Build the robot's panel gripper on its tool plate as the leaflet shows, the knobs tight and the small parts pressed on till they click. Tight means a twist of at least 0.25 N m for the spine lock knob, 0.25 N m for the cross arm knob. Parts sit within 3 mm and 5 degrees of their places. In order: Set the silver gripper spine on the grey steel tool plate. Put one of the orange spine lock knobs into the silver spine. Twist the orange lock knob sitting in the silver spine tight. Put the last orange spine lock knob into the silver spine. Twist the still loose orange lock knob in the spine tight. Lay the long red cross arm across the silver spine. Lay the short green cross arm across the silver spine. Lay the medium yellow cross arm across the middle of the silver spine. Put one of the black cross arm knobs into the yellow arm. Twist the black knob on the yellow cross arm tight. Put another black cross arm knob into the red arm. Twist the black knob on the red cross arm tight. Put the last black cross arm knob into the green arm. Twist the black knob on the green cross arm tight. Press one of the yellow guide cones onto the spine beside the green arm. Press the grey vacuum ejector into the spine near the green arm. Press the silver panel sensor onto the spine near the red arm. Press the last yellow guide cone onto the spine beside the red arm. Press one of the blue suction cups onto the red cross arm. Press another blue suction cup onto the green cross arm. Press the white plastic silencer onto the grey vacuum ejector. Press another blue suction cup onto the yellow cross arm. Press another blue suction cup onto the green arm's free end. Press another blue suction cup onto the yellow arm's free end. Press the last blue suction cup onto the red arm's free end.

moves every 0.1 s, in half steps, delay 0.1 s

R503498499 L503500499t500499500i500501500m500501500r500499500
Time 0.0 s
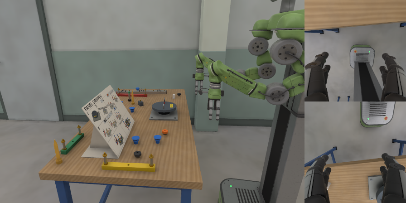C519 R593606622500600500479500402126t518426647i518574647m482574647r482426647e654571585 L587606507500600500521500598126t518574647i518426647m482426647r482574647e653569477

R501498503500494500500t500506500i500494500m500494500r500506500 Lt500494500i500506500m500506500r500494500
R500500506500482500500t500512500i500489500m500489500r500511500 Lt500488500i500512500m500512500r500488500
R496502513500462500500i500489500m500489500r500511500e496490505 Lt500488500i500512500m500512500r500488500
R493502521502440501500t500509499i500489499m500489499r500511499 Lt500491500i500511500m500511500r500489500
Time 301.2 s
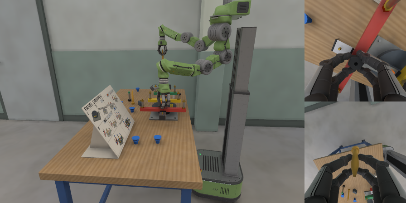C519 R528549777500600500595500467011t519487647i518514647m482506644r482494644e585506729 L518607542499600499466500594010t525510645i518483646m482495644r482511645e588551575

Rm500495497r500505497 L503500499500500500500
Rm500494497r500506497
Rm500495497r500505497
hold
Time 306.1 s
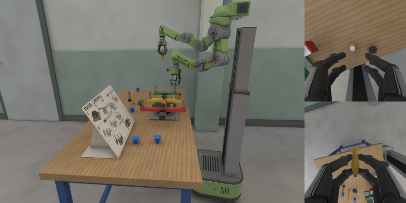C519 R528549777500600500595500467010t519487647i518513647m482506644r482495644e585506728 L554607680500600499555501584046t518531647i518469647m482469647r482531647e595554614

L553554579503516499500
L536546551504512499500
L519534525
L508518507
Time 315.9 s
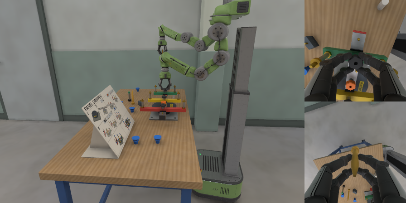C519 R528549777500600500595500467011t519487647i518513647m482507645r482494644e585506728 L526604631500600501600500503014t521515645i518485645m482490644r482510644e592566598

L503500497500564500500t496483491i507526486m507511495r507487494
L503500497500606500500t496484492i507525487m507510496r507488495
L503500497499624502500t496485493i506524488m507509496r507490496
L504500495499628502500i507524488m507509496r507490496
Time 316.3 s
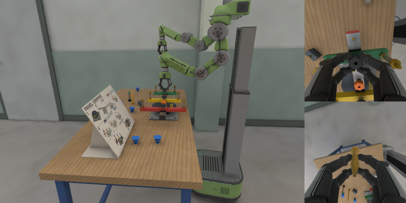C519 R528549777500600500595500467011t519487647i518513647m482507645r482494644e585506728 L526604631500600501589500454014t521515645i518484645m482490644r482510644e592564597

L504500495500628500500i507524488m507509496r507490496
L504500495500626500500i507524488m507510496r507491496
L504500493500626500500t496486494i507524488m507510496r507491496
L504500493499628502500i507524488m507510496r507491496
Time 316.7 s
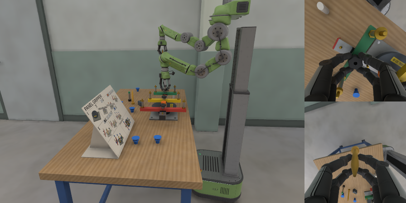C519 R528549778500600500595500467011t519487647i518513647m482507645r482494644e585506728 L526604631500600500530500405014t520514645i518484645m482489645r482510644e593562597

L504500493499626502500i507524488m507511496r507491497
L505500491499628502500i507524489m506510496r507492497
L503500490500626500500t496487494i507524489m506510496r507492497
L503500490500628500500t497488494i506523489m506510496r507492496
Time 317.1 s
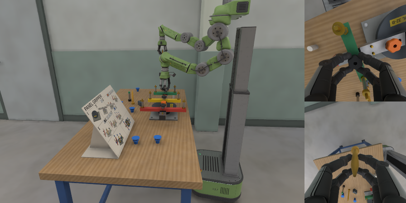C519 R528549778500600500595500467011t519487647i518513647m482507645r482494644e585506728 L526604632500600500444500417014t520514645i518483645m482488645r482510644e594558597

L503500490499626502500i506522490m506509496r506493497
L501500490499626502500t497489495i506522490m506509496r506493497
L502500488499628502500i506522490m506509496r506493497
L499500489499628502500i506522490m506509497r506492497
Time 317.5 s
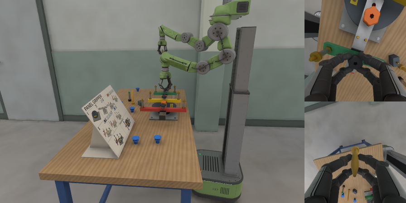C519 R528549778500600500595500467011t519487647i518513647m482507645r482494644e585506728 L526604632500600500400500503014t520514645i518484645m482489645r482510645e595554596

L497500489499628502500i506522489m506509496r506492496
L497500489499626502500t496488494i506522489m506509496r507491496
L497500491499626502500i507522489m506509496r507491496
L495500490499626502500t496486493i507524488m507510496r507489495
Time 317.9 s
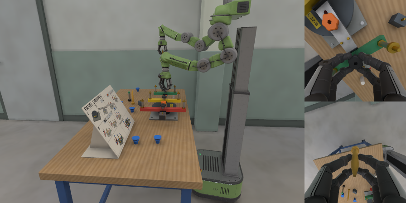C519 R528549777500600500595500467011t519487647i518513647m482507645r482494644e585506728 L527604631500600500432500573014t520515645i518484645m482489644r482511645e595551596

L494500492500626500500t496484492i507526487m507512495r507487494e496494501
L496500492500626500500i507526486m507512495r507486494e495500503
L495500494499628502500t496483492i507527486m507512495r507486494e495504503
L497500495499610502500i507526487m507512495r507485494
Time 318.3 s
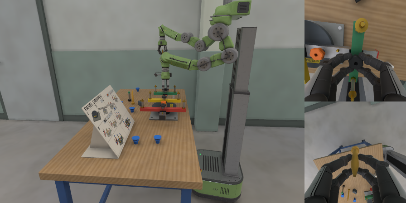C519 R528549777500600500595500467011t519487647i518513647m482507645r482494644e585506728 L527605631500600500514500599014t520515645i518485645m482490644r482511644e595549596

L497500495500562500500i507526487m507512495r507485494
Li507526487m507512495r507485494
L499500497500502500500i507526487m507512495r507486494
Li507526487m507512495r507486494
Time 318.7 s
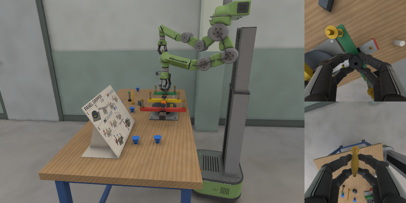C519 R528549777500600500595500467011t519487647i518513647m482507645r482494644e585506728 L526605631501600500560500580014t520515645i518485645m482490644r482511644e595548596

L501500498500500500500i507525487m507512495r507486494
Li507526487m507512495r507486494
Li507526487m507512495r508486494
Li507526487m507512495r508486494
Lt498488495i503519492m503508497r503490496
L499500497t499496499i502506498m502503499r502497499
L499500497499498502500t500501500i500499500m500499500r500501500
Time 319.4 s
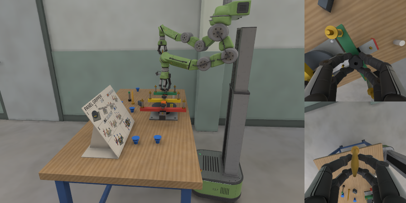C519 R528549777500600500595500467011t519487647i518513647m482507645r482494644e585506729 L526605631501600500560499580014t520515645i518485645m482490644r482511644e595548596

L499500497499496502500t499501500i500499500r500501500
L498500499500482500500t499502500i500498500m500498500r500502500
L498500499500442500500t499502500i500498500m500497500r500503500
L498500499500400500500t499506500i500494500m500490501r500509501
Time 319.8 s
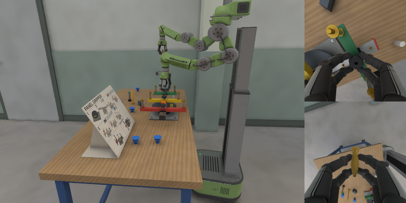C519 R528548777500600500595500467011t519487647i518513647m482507645r482494644e585506729 L526605630500600500557500582019t521518646i518483645m482489644r482512644e595549596

L496500499500378500500t498507501i500492501m500487502r500512502
L496498499500374500500t498508500i500494501r500514502
L499498497500374500500t498503501i500498501m500494501r500511502
L501498498500374500500t499500500r500504501
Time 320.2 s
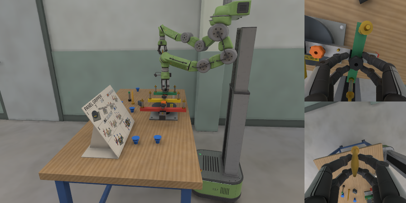C519 R528549777500600500595500467011t519487647i518513647m482507645r482494644e585506729 L526605631500600500472500596034t519526646i518475646m482477646r482525646e594554596

L503498497498374499500r500499500
L503498497498374499500r500497500
L503500497500376500500r500497500
L503500499500376500500
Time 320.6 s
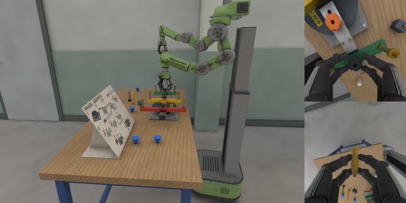C519 R528549777500600500595500467011t519487647i518513647m482507645r482494644e585506729 L526605631500600500413500549033t519525646i518476646m482476646r482526647e594557597

L501500498500376500500
L501498498500374500500
L501500496500376500500i500499500
L503498497501376498500
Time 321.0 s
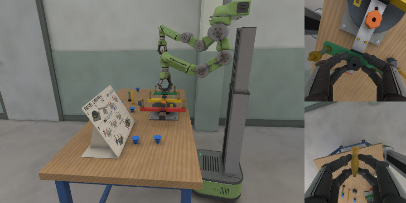C519 R528549777500600500595500467011t519487647i518513647m482507645r482494644e585506729 L526605631500600500407500463033t519525646i518476646m482476646r482525647e593561597

L503500497501376498500
L501500498500376500500
L501498498500376500500e493508502
L501498498500376500500e494500500
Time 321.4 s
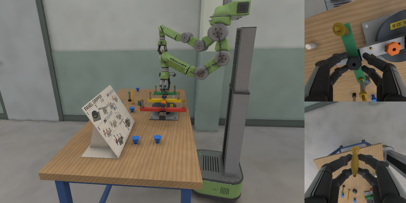C519 R528549777500600500595500467011t519487647i518513647m482507645r482494644e585506729 L526605631500600500470500405034t519525646i518475646m482476646r482525647e592565597

L503500497500376500500e496500501
L503500497500376500500e497502501
L503498497500376500500e497498501
L501498496500374500500t500497500i500503500m500503500r500496500e496498501
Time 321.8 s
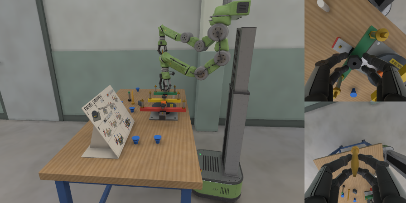C519 R528549777500600500595500467011t519487647i518513647m482507645r482494644e585506729 L526605631500600500554500416034t519525646i518475646m482476646r482525647e592566598

L501500498500376500500t500492500i500508500m500508500r500495500e496500501
L501500498502382501500t500490500i500510500m500510500r500495500
L503498499502414501500t500496500i500505500m500505500r500495500
L501498496t500501500i500499500m500504500r500495500
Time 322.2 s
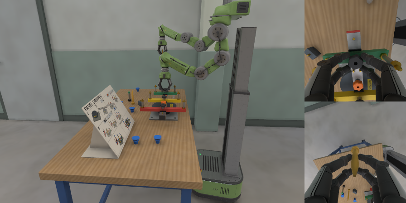C519 R528549777500600500595500467011t519487647i518513647m482507645r482494644e585506729 L526605631500600500599500488023t519520647i518481647m482481646r482521647e592566598

L501498496500532500500t500497499i500502499r500498499
L501500496500592500500t500487495i500517493m500516493r500485493
L501500496500622500500t500478491i500529487m500526487r500474487
L501498496500628500500t499475488i500535482m500531482r500470484
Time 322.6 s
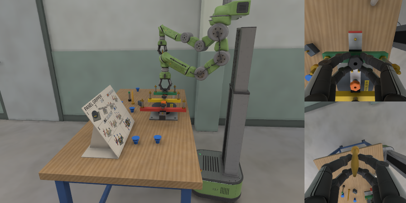C519 R528549777500600500595500467011t519487647i518513647m482507645r482494644e585506728 L526605631500600500597500476020t519518647i518482646m482486646r482516646e592566598

L501498496500626500500t499478489i500533483m500527485r500475488
L502498494502626501500t498480491i500530485m500525487r500479490
L504496495502626501500t498482492i500528487m500522489r500481492
L504496495499628502500t498483492i500527487m500521489r500481490
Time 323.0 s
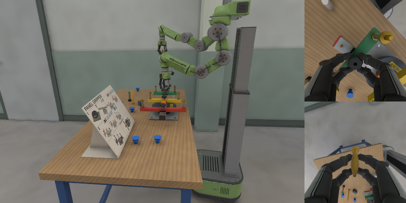C519 R528549778500600500595500467011t519487647i518513647m482507645r482494644e585506728 L526605631501600500531500405016t520515646i518483646m482489645r482512644e593561597

L504498495499626502500t499484493i500526488m500521490r500482491
L502498492499626502500t499485494i500524490m500519491r500483492
L502496492500626500500t499486494r500484493
L502498492500628500500i500523490m500518491r500485493
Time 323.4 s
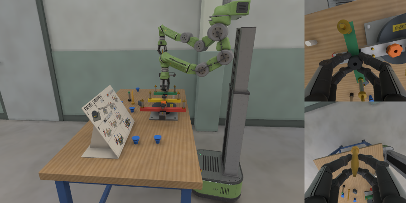C519 R528549778500600500595500467011t519487647i518513647m482507645r482494644e585506728 L526605631500600500445500416016t520514646i518482646m482488645r482512644e594558597

L502498492500626500500t498487495i500522491m500517492r500486494
L503498490499626502500t498488495i500521491m500516492r500487494
L501498490501626503500t498489495i500520492m500515493
L501498490501626503500t499489495i500519492r500488494
